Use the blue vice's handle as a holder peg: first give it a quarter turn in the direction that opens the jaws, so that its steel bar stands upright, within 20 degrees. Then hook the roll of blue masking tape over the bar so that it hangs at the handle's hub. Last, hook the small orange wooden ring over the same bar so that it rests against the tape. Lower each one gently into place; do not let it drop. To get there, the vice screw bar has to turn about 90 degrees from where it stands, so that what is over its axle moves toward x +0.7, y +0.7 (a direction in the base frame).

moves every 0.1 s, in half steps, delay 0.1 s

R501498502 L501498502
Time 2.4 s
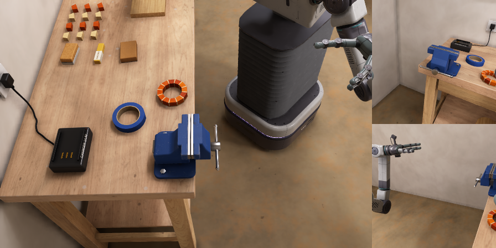C555 R486661530551507414414512450126t500425646i512574647m488574647e461723647 L586676416408507462461495592126t500575645i512426647m488426647e653760465

L489500496501500497500
L470506488502500495500
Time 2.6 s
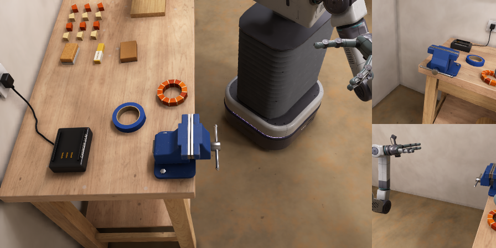C555 R486661530551507414414512450126t500425646i512574647m488574647e461723647 L585676415408508462461495592126t500575645i512426647m488426647e653760465

L448510478504498489500
L426514470506498484500
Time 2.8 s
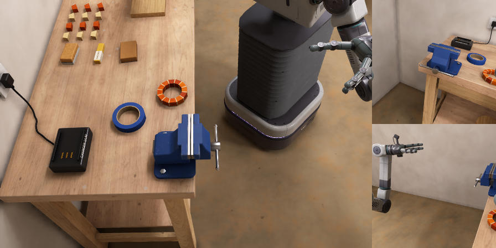C555 R486661530551507414414512450126t500425646i512574647m488574647e461723647 L580678413409512461461495592126t500575645i512426647m488426647e654757463

L413518466509496481500
L410518463508496479500e510436447
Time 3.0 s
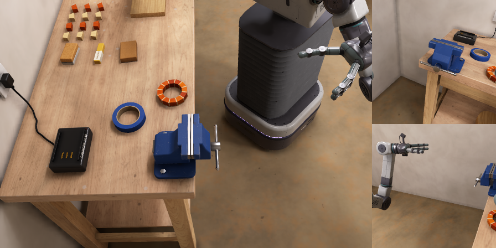C555 R486661530551507414414512450126t500425646i512574647m488574647e461723647 L572679410410518461460495591126t500575645i512426647m488426647e655755461

L411518462509496478500e504424443
L410518463510496475500e501412440
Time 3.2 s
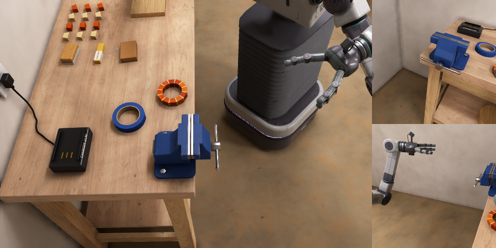C555 R486661530551507414414512450126t500425646i512574647m488574647e461723647 L560683404413529461458495590126t500575645i512426647m488426647e657743452

L412516464509496476500e490408441
L417518464507496477500e470418446
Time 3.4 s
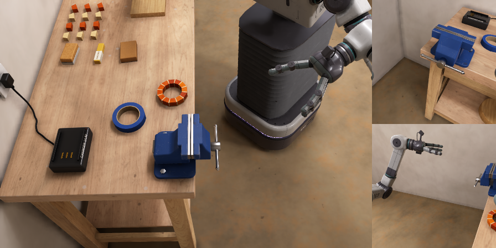C555 R486661530551507414414512450126t500425646i512574647m488574647e461723647 L552684401415536461456496590126t500575645i512426647m488426647e657738448

R502498504 L416518462509496476500e442436448
L416516462509496478500e412456453
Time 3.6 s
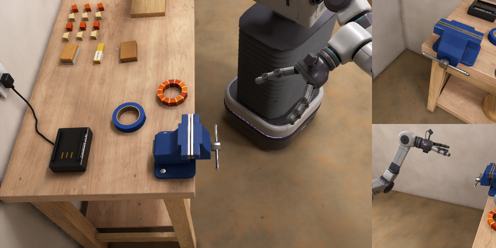C555 R486661530551507414414512450126t500425646i512574647m488574647e461723647 L541688395421548461454497589126t500575645i512426647m488426647e651726440

L412516464509498478500e391472461
L409516466509498478500e381474468
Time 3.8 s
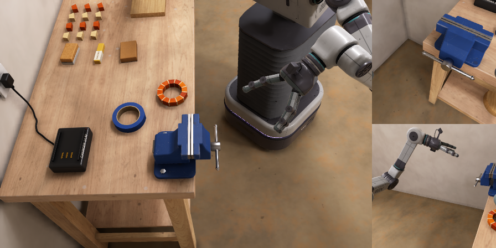C555 R486661530551507414414512450126t500425646i512574647m488574647e461723647 L534690392425554462453497588126t500575645i512426647m488426647e646724437

L407516466508498479500e381470476
L410516467506496480500e388468486
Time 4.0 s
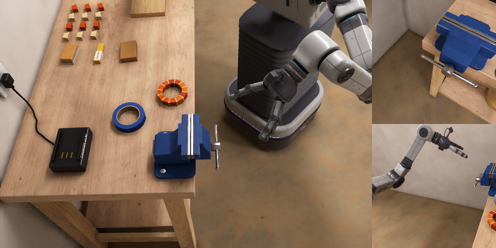C555 R486662530551507414414512450126t500425646i512574647m488574647e461723647 L524693388430561464452498588126t500575645i512426647m488426647e633721434

L421512473505498482500e403468495
L440508480503498488500
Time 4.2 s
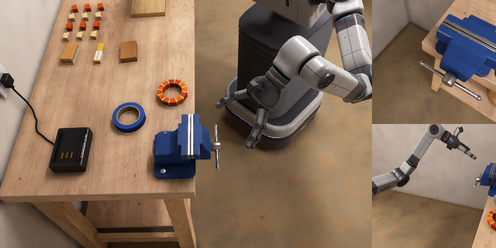C555 R486661530551507414414512450126t500425646i512574647m488574647e461723647 L513695383436569465451499587126t500575645i512426647m488426647e617715432

L464504488502498495500
L485500496
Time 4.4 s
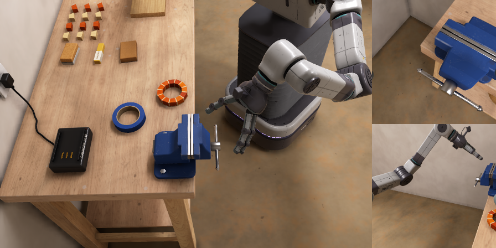C555 R485661530551507414414512450126t500425646i512574647m488574647e461723647 L509696382438571465451500587126t500575645i512426647m488426647e614714432

hold
L503496501
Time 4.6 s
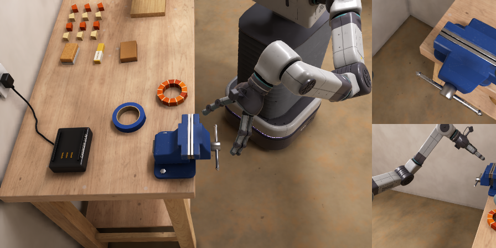C555 R486661530551507414414512450126t500425646i512574647m488574647e461723647 L508696381439571465451500587126t500575645i512426647m488426647e612713432

hold
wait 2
L504494503
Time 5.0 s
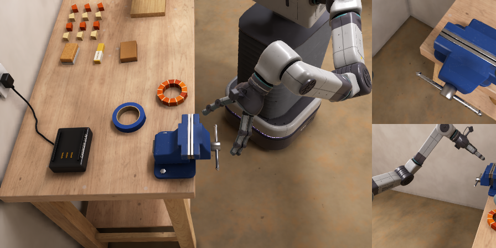C555 R486661530551507414414512450126t500425646i512574647m488574647e461723647 L508696381438571465451500587126t500575645i512426647m488426647e612713432

hold
hold
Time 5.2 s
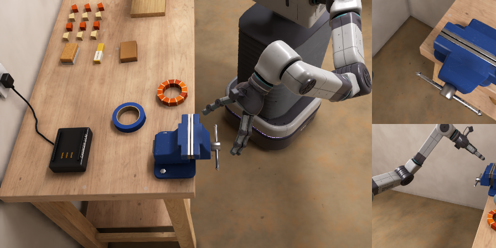C555 R486661530551507414414512450126t500425646i512574647m488574647e461723647 L508696381438571465451500587126t500575645i512426647m488426647e612713432

hold
L504512485
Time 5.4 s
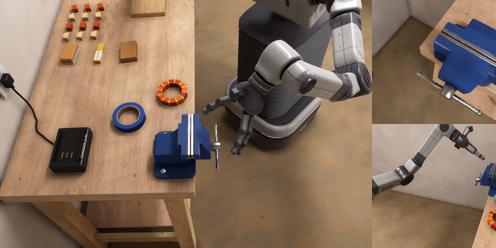C555 R486661530551507414414512450126t500425646i512574647m488574647e461723647 L508696381438571465451500587126t500575645i512426647m488426647e612713432

L509530467
L513548452
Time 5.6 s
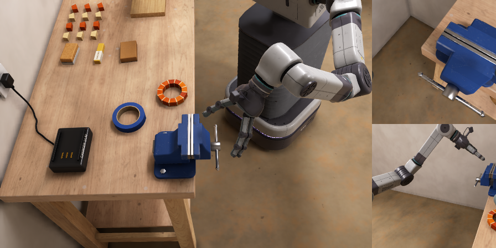C555 R486661530551507414414512450126t500425646i512574647m488574647e461723647 L508698379438571465451500587126t500575645i512426647m488426647e612714432

L515556442500502500500
L517564437
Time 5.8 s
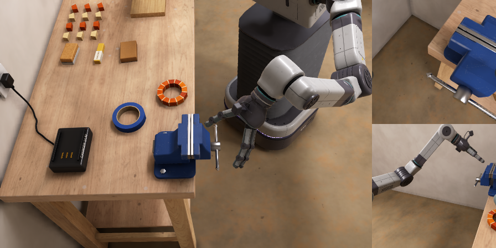C555 R486661530551507414414512450126t500425646i512574647m488574647e461723647 L510704373438571465451500587126t500575645i512426647m488426647e613715432

L516562440
L514562445
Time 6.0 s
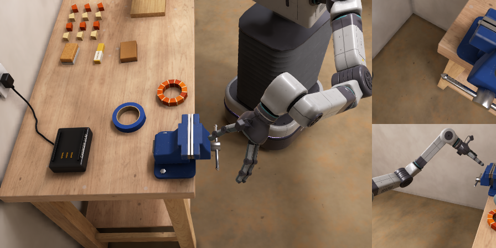C555 R486661530551507414414512450126t500425646i512574647m488574647e461723647 L512713364438571466452500588126t500575645i512426647m488426647e615718432

L510558456
L508554474
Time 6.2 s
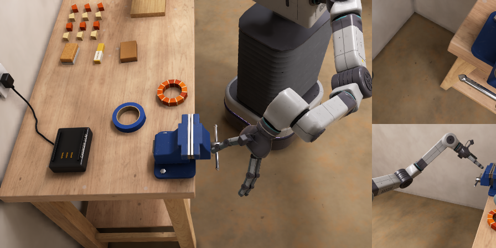C555 R486661530551507414414512450126t500425646i512574647m488574647e461723647 L513720359438571466452500588126t500575645i512426647m488426647e615720433

L505548491e495524509
L504544498
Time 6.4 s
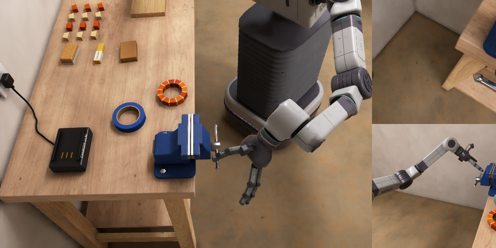C555 R486661530551507414414512450126t500425646i512574647m488574647e461723648 L513726358438571466452500587126t500575645i512426647m488426647e615722434

L501542502
L503546505
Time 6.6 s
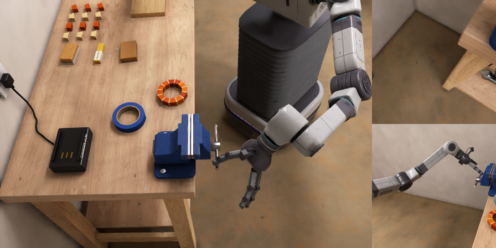C555 R486661530551507414414512450126t500425646i512574647m488574647e461723648 L513729358438571466452500587126t500576645i512426647m488426647e616723434

L502550510
L501546517
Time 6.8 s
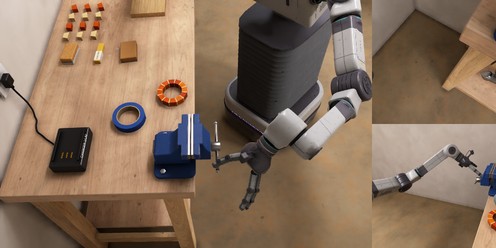C555 R486661530551507414414512450126t500425646i512574647m488574647e461723648 L513735358438571466451499587126t500575645i512426647m488426647e617727435

L502542523
L505538529
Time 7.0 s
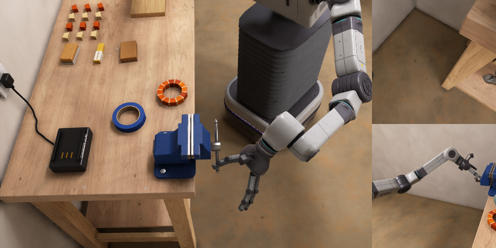C555 R486661530551507414414512450126t500425646i512574647m488574647e461723647 L513739360438571466451499587126t500576645i512426647m488426647e618728436

L505536533
L505532533
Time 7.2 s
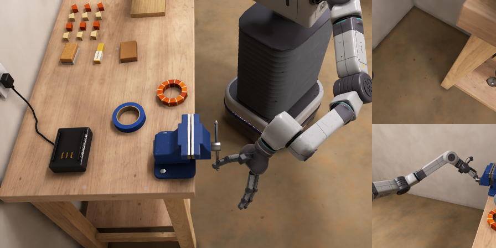C555 R486661530551507414414512450126t500425646i512574647m488574647e461723647 L513743363438570466451499587126t500575646i512426647m488426647e621731437

L502524532
L502516528
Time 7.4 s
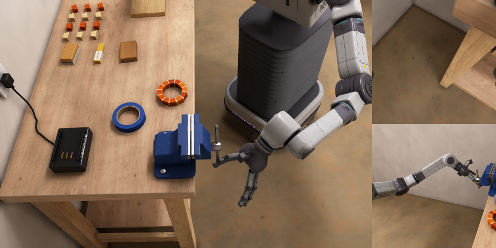C555 R486661530551507414414512450126t500425646i512574647m488574647e461723647 L513747367438571466451499587126t500574646i512426647m488426647e624734438

L503510525
L501502517t500502499
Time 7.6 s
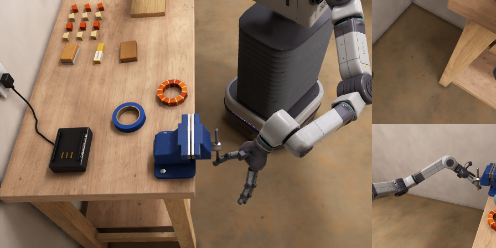C555 R486661530551507414414512450126t500425646i512574647m488574647e461723647 L514748369438571466451500587126t500573646i512426647m488426647e625734438

hold
Lt500503499
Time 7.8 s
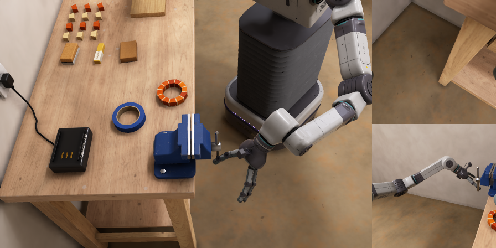C555 R486661530551507414414512450126t500425646i512574647m488574647e461723647 L514748370438571466451500587126t500574646i512426647m488426647e626735438

hold
L503494501
L513486500
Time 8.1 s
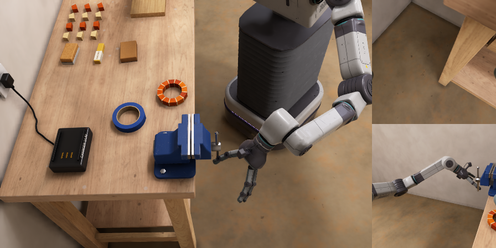C555 R486661530551507414414512450126t500425646i512574647m488574647e461723647 L514748370438571466451500587126t500575646i512426647m488426647e626735438

L528474502t500502499
L535468514e522500501
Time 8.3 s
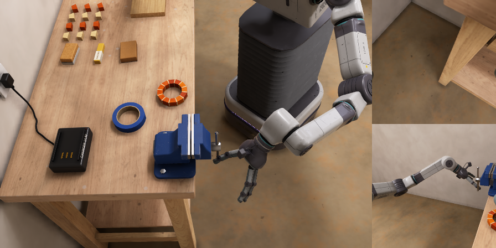C555 R485661530551507414414512450126t500425646i512574647m488574647e461723648 L515747370438571466451500587126t500575646i512426647m488426647e628734438

L536466530t500500499
L530468545t500499500
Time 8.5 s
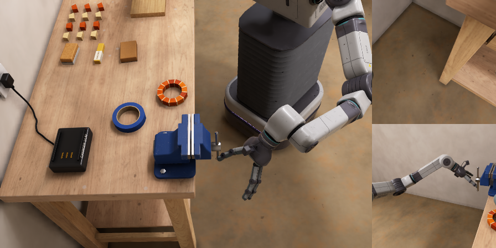C555 R486661530551507414414512450126t500425646i512574647m488574647e461723648 L518744371438571466451500587126t500576645i512426647m488426647e630734438

L523464558499502498500
L514462577501502497500
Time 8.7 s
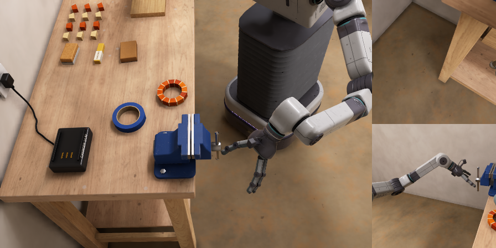C555 R486661530551507414414512450126t500425646i512574647m488574647e461723647 L521741375438571466451500587126t500575645i512426647m488426647e635734439

L504460589
L494462596503502496500
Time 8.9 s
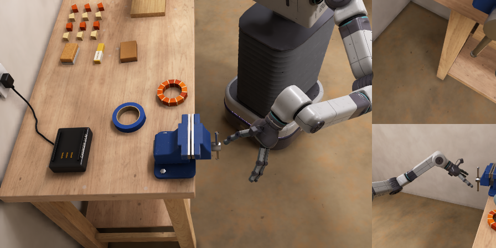C555 R486661530551507414414512450126t500425646i512574647m488574647e461723647 L523737384439571466452501588126t500575645i512426647m488426647e638732439

L482464599
L470464596503502496500e460502495
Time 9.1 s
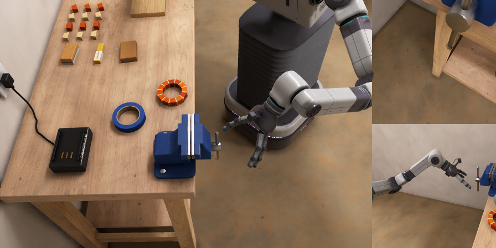C555 R486661530551507414414512450126t500425646i512574647m488574647e461723647 L522733394439572467452500588126t500575645i512426647m488426647e640731439

L464464592503504496500e444504493
L455466587502504495500e432502492
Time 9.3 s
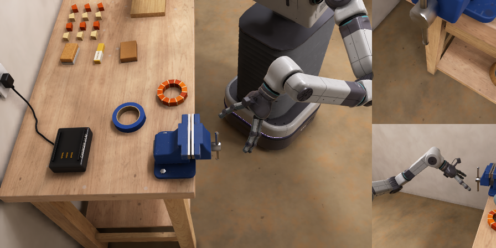C555 R486661530551507414414512450126t500425646i512574647m488574647e461723647 L518729407440573468453500588126t500575645i512426647m488426647e633731438

L444468584
L435470579503502496500
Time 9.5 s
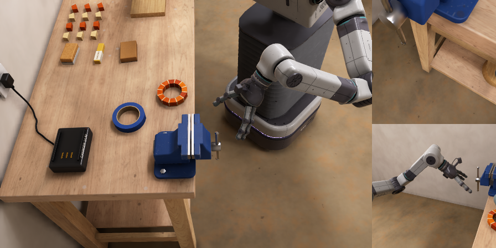C555 R486661530551507414414512450126t500425646i512574647m488574647e461723647 L514727414441574469454501589126t500575645i512426647m488426647e630731437

L430472573503502496500
L421474566503502496500
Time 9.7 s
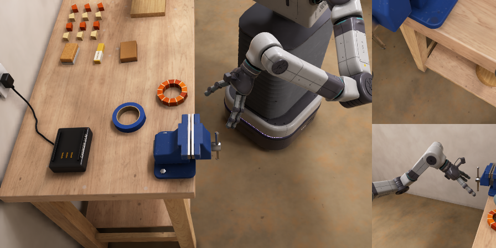C555 R486661530551507414414512450126t500425646i512574647m488574647e461723647 L505723424442575470455500589126t500575645i512426647m488426647e615730436

L415478555503502496500
L410480544503504496500e396482518
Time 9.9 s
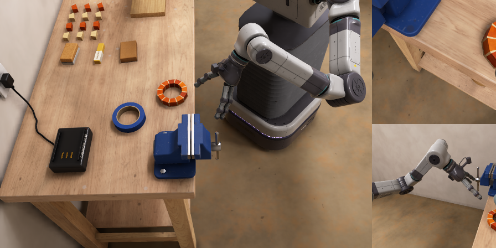C555 R486661530551507414414512450126t500425646i512574647m488574647e461723647 L498721429442576471455500589126t500575645i512426647m488426647e610729437

L408484534501504497500e399480525
L400488527501502497500e402474531
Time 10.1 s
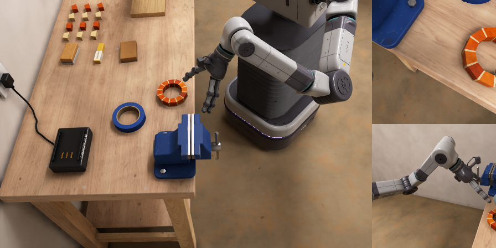C555 R485661530551507414414512450126t500425646i512574647m488574647e461723647 L489719434443578472456500590126t500575645i512426647m488426647e599727438

L399490516501502497500e408468534
L401496505501502497500
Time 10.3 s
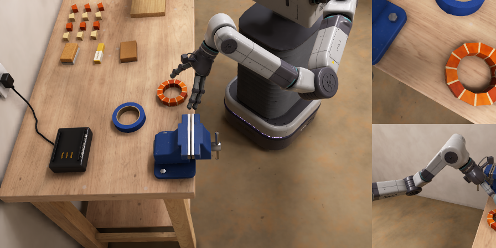C555 R485661530551507414414512450126t500425646i512574647m488574647e461723647 L474718438445579473457500590126t500575645i512426647m488426647e583722443

L400502494
L402506484502502499500
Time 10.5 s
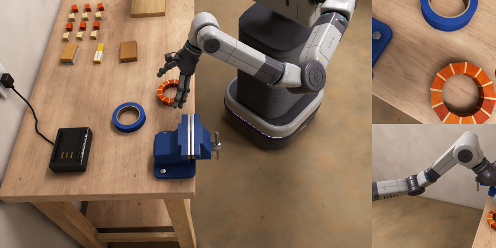C555 R485661530551507414414512450126t500425646i512574647m488574647e461723648 L463718438446580474458500591126t500575645i512426647m488426647e574717447

L405508476
L410514467500502500500
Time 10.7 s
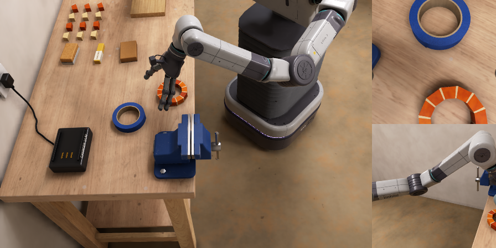C555 R485661530551507414414512450126t500425646i512574647m488574647e461723647 L455719437447581475458500591126t500575645i512426647m488426647e570715450

L417522464
L442524470
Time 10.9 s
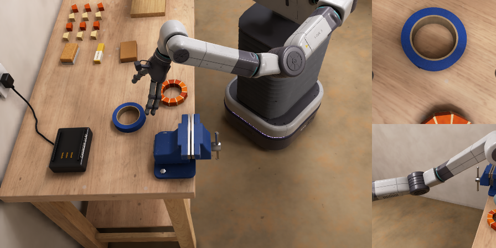C555 R485661530551507414414512450126t500425646i512574647m488574647e461723648 L444721434447581476459500591126t500575645i512426647m488426647e563709455

L467520478
L489512485
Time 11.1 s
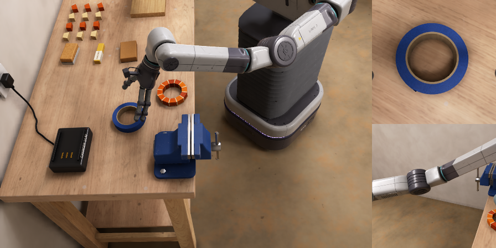C555 R485661530551507414414512450126t500425646i512574647m488574647e461723648 L435724430447582476459500591126t500575645i512426647m488426647e556702462

hold
L504498500
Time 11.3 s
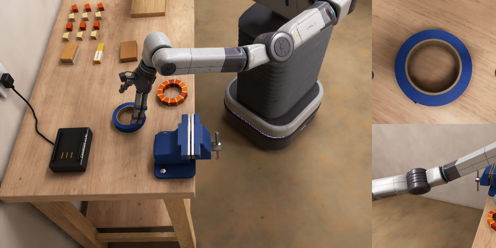C555 R485661530551507414414512450126t500425646i512574647m488574647e461723647 L434725429447581476459500591126t500575645i512426647m488426647e556702462

hold
hold
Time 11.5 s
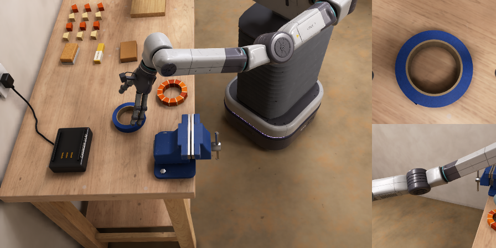C555 R486661530551507414414512450126t500425646i512574647m488574647e461723648 L434725429447581476459500591126t500575645i512426647m488426647e556702462

hold
L506496499
L508496498
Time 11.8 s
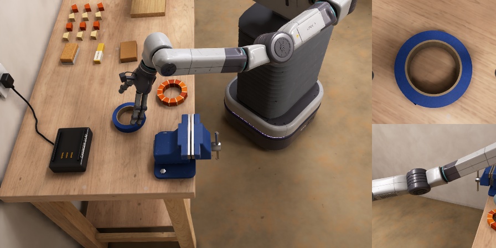C555 R485661530551507414414512450126t500425646i512574647m488574647e461723648 L434725429446581476459500591126t500575645i512426647m488426647e556702462

hold
hold
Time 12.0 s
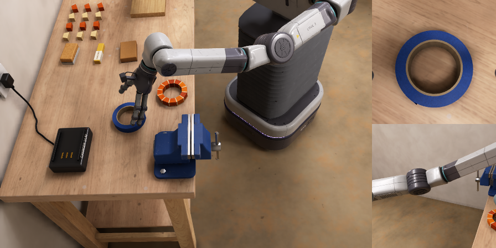C555 R485661530551507414414512450126t500425646i512574647m488574647e461723648 L435725429446581476459500591126t500575645i512426647m488426647e556703461

hold
L501514502t500495500i500505500m500505500
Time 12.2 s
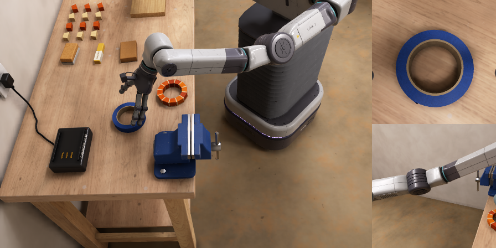C555 R485661530551507414414512450126t500425646i512574647m488574647e461723647 L435725429446581476459500591126t500575645i512426647m488426647e556703461

L499534503
L496548502502500499500t500497501i500502501m500502501
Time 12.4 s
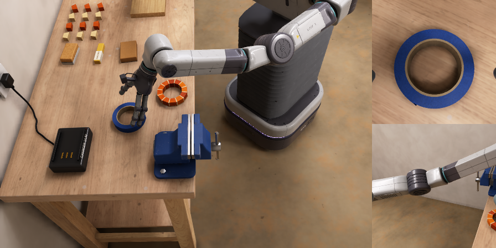C555 R485661530551507414414512450126t500425646i512574647m488574647e461723648 L434729429447581476459500591124t500571645i512430647m488430647e556704462

L495546498t500489503i500507502m500507502
L496536497t500497501i500503500m500503500
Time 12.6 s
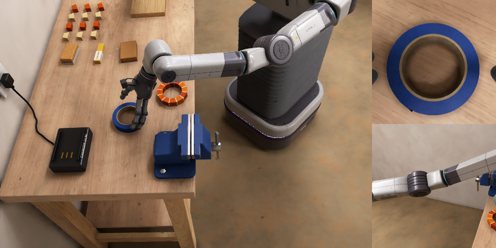C555 R485661530551507414414512450126t500425646i512574647m488574647e461723647 L433735429447581476459500591120t500568647i512431648m488431648e555706463

L501520497t500493502i500507501m500507501
L503506501t500489502i500510502m500510502
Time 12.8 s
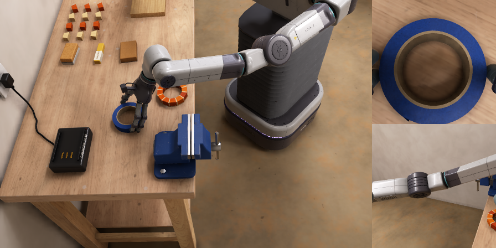C555 R485661530551507414414512450126t500425646i512574647m488574647e461723647 L432737428447581476459500591114t500565647i512435648m488435648e555706463

Lt500505498i500496499m500496499
hold
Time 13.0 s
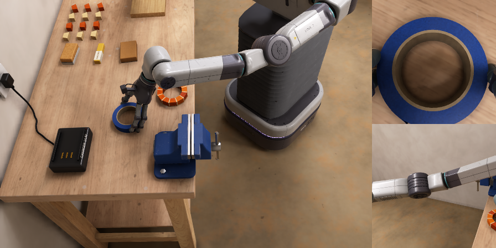C555 R485661530551507414414512450126t500425646i512574647m488574647e461723648 L432738428447581476459500591106t500561648i512439649m488437648e555706464

Lt500510497i500492498m500493498
Lt500499499i500499499m500500499
